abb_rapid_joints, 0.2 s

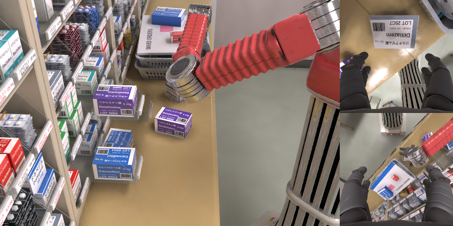R joints 123 0 -101 61 123 -97 -31, 516 51 472, 0 0 -100, 0 100 0, 126, tips 18 -74 147, 18 74 147, -18 74 147, -18 -74 147. L joints 52 29 -59 95 56 -103 141, 501 156 90, 0 4 -100, -4 -100 -4, 126, tips 18 72 147, 18 -71 147, -18 -71 147, -18 71 147. Torso joints 534. Camera -354 1009 806, 62 -53 -58, -66 -76 -1
T_ROB_R: MoveAbsJ [122.8,0.2,-100.7,60.7,122.6,-96.9,-30.5], vmax, fine, tool0;
T_ROB_R: g_MoveTo 126.1;
T_ROB_R: Set_thumb [18.4,-73.8,146.7];
T_ROB_R: Set_index [18.4,73.6,146.7];
T_ROB_R: Set_middle [-18.4,73.6,146.7];
T_ROB_R: Set_ring [-18.4,-73.6,146.7];
T_ROB_L: MoveAbsJ [52.0,28.9,-58.6,94.9,55.5,-102.7,140.5], vmax, fine, tool0;
T_ROB_L: g_MoveTo 126.1;
T_ROB_L: Set_thumb [18.4,72.0,146.9];
T_ROB_L: Set_index [18.4,-70.8,147.0];
T_ROB_L: Set_middle [-18.4,-70.8,147.0];
T_ROB_L: Set_ring [-18.4,70.8,147.0];
Set_torso [533.9];

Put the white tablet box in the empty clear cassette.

T_ROB_L: MoveAbsJ [52.5,28.5,-58.6,93.5,55.5,-102.4,139.7], vmax, fine, tool0;
T_ROB_L: Set_thumb [18.4,72.0,147.1];
T_ROB_L: Set_index [18.4,-71.2,146.9];
T_ROB_L: Set_middle [-18.4,-71.2,146.9];
T_ROB_L: Set_ring [-18.4,71.2,146.9];
